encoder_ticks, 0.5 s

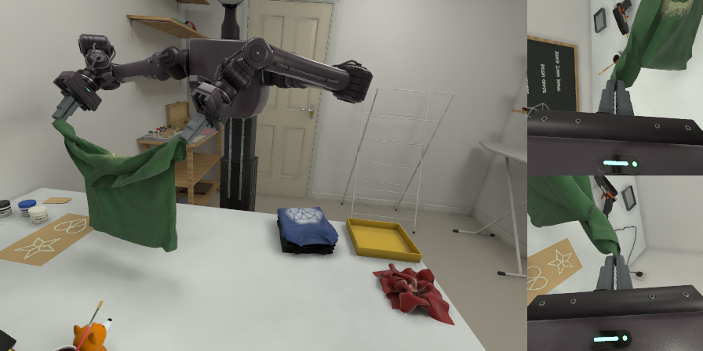R joints 27 74 -13 129 -69 -33 36, 529 -300 408, 75 2 -66, 65 -10 75, 4. L joints 80 54 -73 121 -61 -32 49, 561 104 408, 70 -28 -66, -69 -3 -72, 3. Torso joints 827. Base. Camera 1106 424 548, -91 -22 -34, -26 96 7
2350,2886,1896,3512,1267,1668,2460,4,2959,2660,1221,3424,1351,1680,2606,3,827,0,0,2048

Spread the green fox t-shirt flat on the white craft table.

2350,2886,1896,3512,1268,1668,2460,5,2959,2660,1221,3424,1351,1680,2606,5,827,0,0,2048
